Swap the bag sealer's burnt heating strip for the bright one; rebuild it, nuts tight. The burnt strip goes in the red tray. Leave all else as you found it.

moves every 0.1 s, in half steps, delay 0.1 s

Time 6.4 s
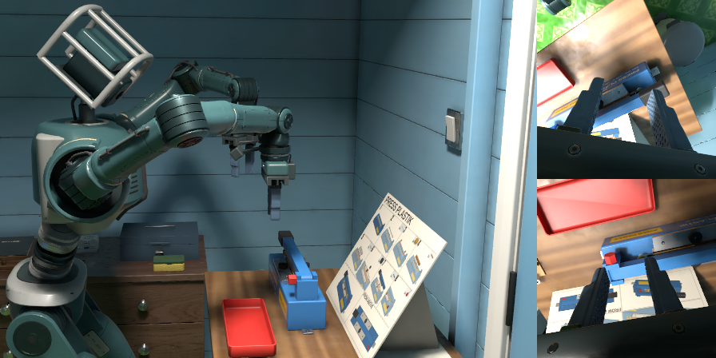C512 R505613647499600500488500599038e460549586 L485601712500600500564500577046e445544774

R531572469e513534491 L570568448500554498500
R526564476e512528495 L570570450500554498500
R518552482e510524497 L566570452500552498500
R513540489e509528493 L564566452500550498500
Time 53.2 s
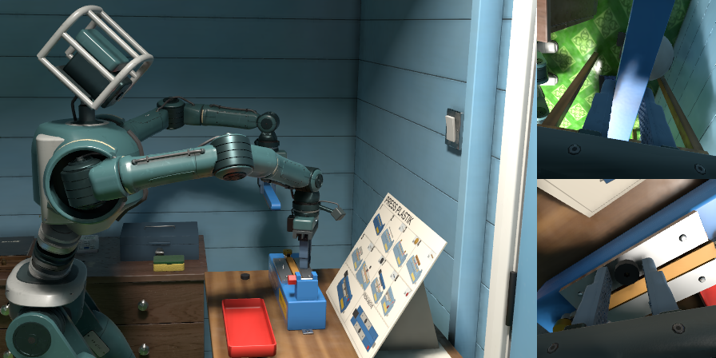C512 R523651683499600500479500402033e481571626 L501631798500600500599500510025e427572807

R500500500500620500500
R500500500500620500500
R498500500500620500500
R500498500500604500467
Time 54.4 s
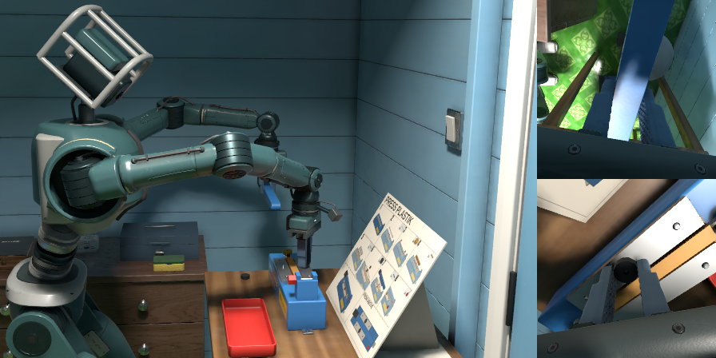C512 R523651683499600500473500404023e480571626 L501631798500600500599500510025e427571807

R504502500500380498500
R504502502500380500500
R502502502500380500500
R502502502500380498500
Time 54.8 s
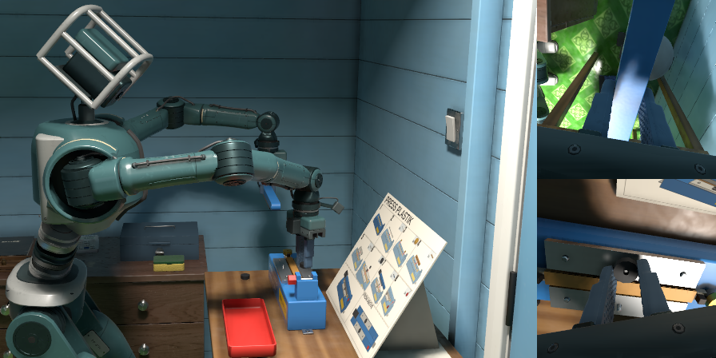C512 R523651682499600500558500419023e481574624 L501631798500600500599500510025e427571807

R502502502500380500500
R502502504500380500500e500506500
R500502504500382500500
R500502502500380500500
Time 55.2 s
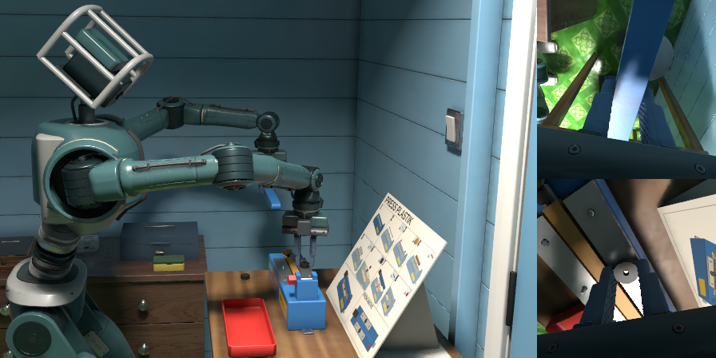C512 R523651682499600499599501483023e481576623 L501631798500600500599500510025e427571807

R500502502500380500500
R500502502500380500500
R500502502500380502500
R500502500500382502500
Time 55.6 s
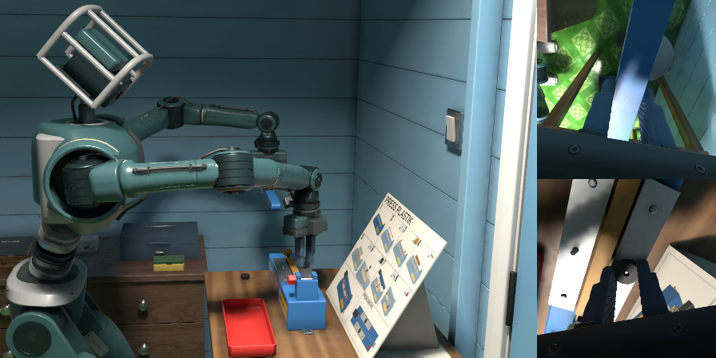C512 R523651683500600499567501575022e482579622 L501631798500600500599500510025e427571807

R500502500500382500500
R500502500500382500500e500502498
R500502502500380500500
R500502502500388500500
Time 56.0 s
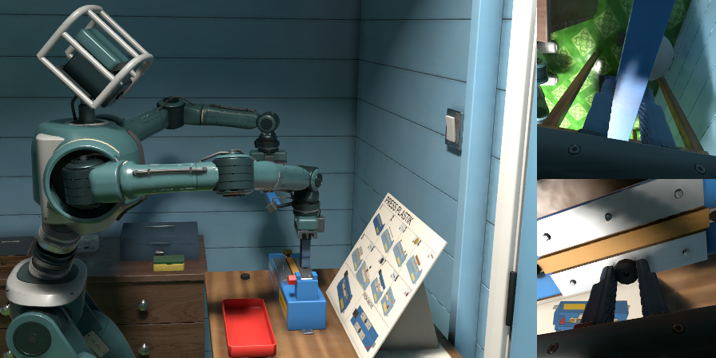C512 R523651683500600500484500599022e482580622 L501631798500600499599500510025e427571807

R500502502498432500500
R500502500498476500500
R500502500500496500500
hold
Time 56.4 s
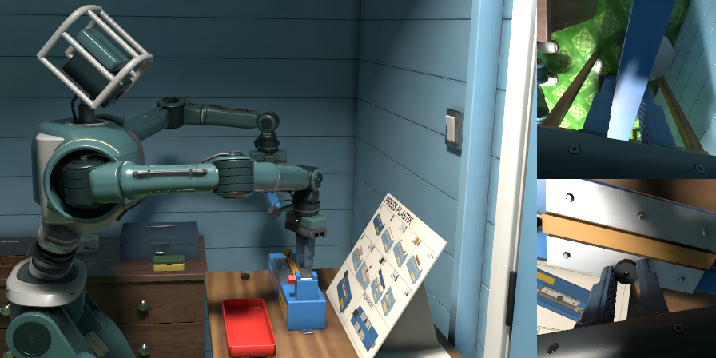C512 R523651683500600500445500583022e482581621 L501631798500600500599500510025e427571807

R500502502500508500511
R500502502500550500500
R500500500500594500500
R500498498502616500500
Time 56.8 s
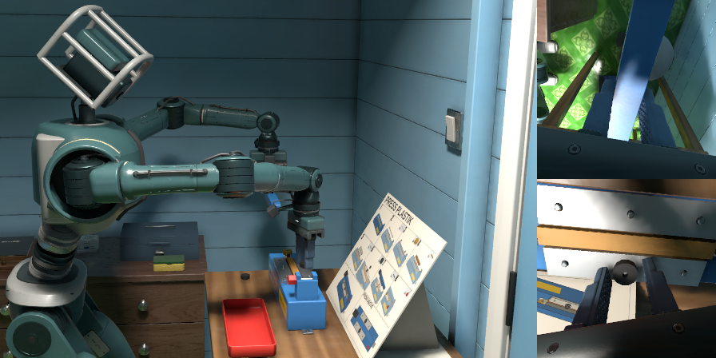C512 R523651683499600499467500594033e482581622 L501631798500600499599500510025e427571807

R500498500502618500500e500488504
R500500500500618500500
R500500500500620500500
R500500498500620500500
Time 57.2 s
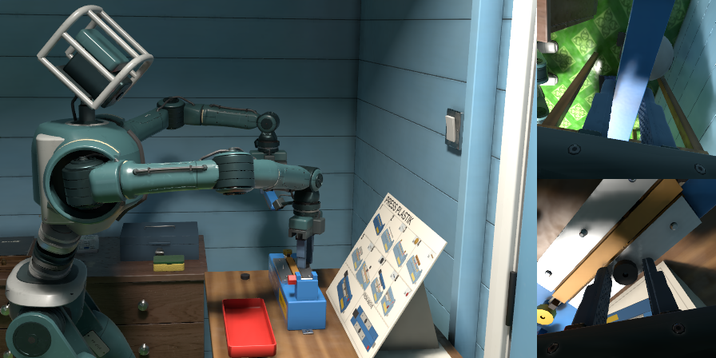C512 R523651683499600500542501591033e482579622 L501631798500600500599500510025e427572807

R500498500500620498500
R500498500500620498500
R498500500502620500500
R500500500502618500500e498486502
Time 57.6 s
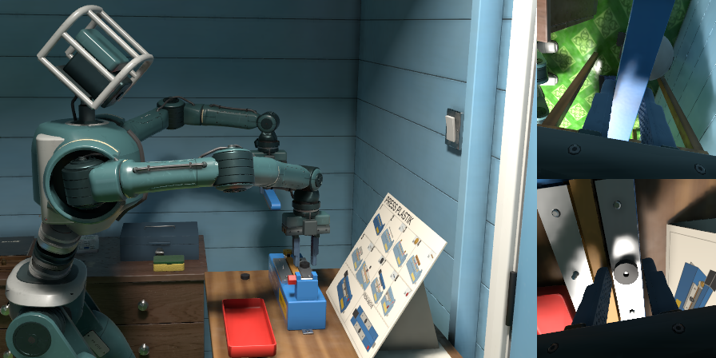C512 R523651683499600499599501512033e481578623 L501631798500600499599500510025e427572807

R500500500500618500500
R500500500500620500500
R500500500500618500500
R500500500500618500500
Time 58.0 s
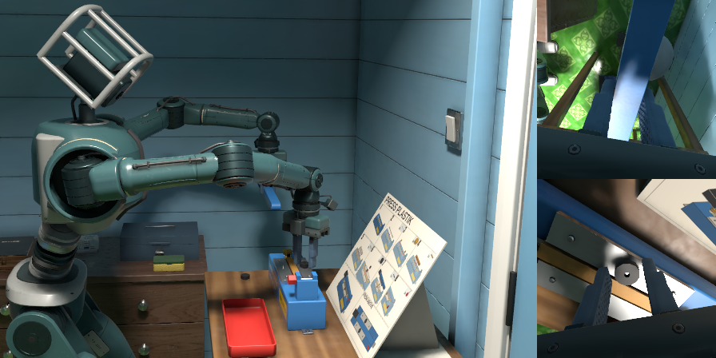C512 R523651683499600500571500430033e481575624 L501631798500600500599500510025e427571807

R500500500500620498500e497482508
R500500498500620498500
R498498500500620500500
R498498500500618500500
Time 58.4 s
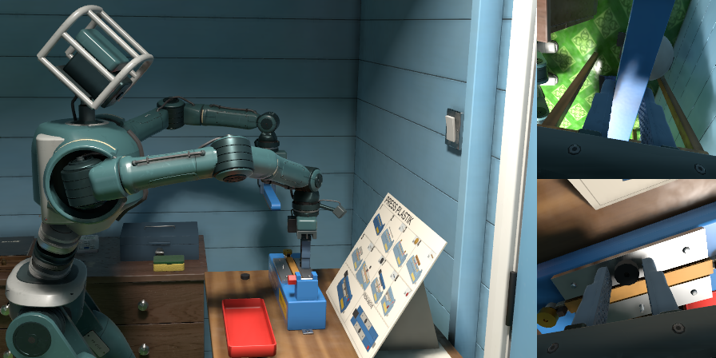C512 R523651683500600500490500401033e481572625 L501631798500600499599500510025e427572807

R500500500500618500500
R500500500502618500500
R500500500502620500500
R500500500500620500500e495480514
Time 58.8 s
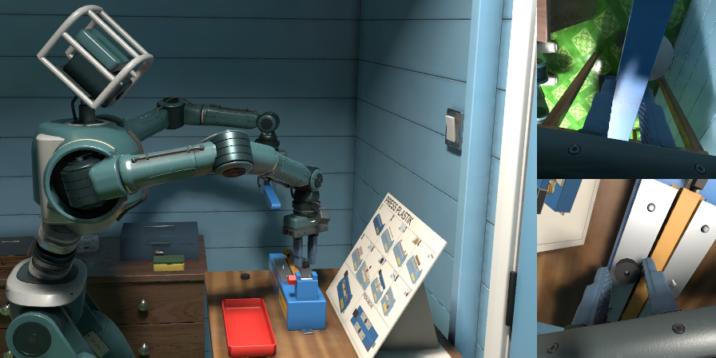C512 R523651683499600500416500446033e480570626 L501631798500600499599500510025e427572807

R500500500500602500467
R500498500500520500500
R500500498498430500500
R500500498500388500500
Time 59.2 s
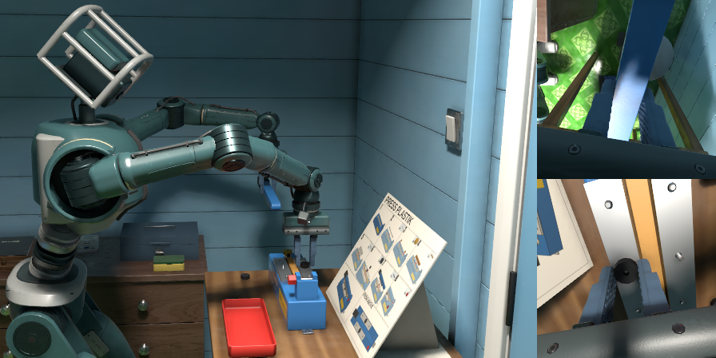C512 R523651683499600500402499481024e480567628 L501631798500600499599500510025e427571807

R500500498500382500500
R502500500498380500500
R502500500500380500500
R502500500500382500500
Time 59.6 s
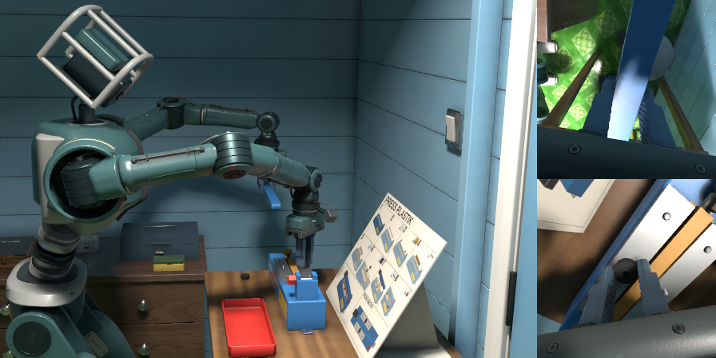C512 R523651683499600500452499412023e480571626 L501631798500600500599500510025e427571807

R502500500500380500500
R502500500500380500500e502508498
R502500502500382500500
R502500502500382500500
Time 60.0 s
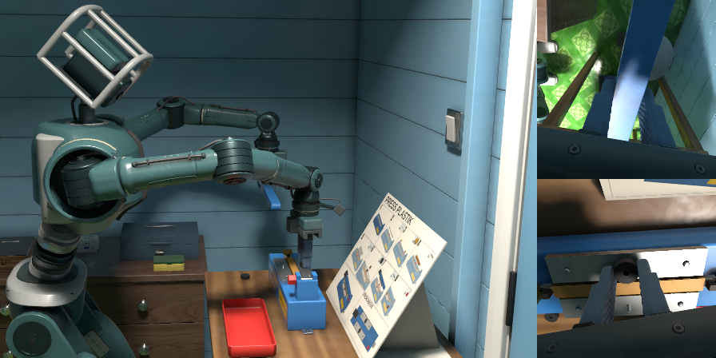C512 R523651683499600499539500408023e481574624 L501631798500600500599500510025e427571807

R502500502500382500500
R502500502500380500500
R502500502502380500500
R500500504502380500500
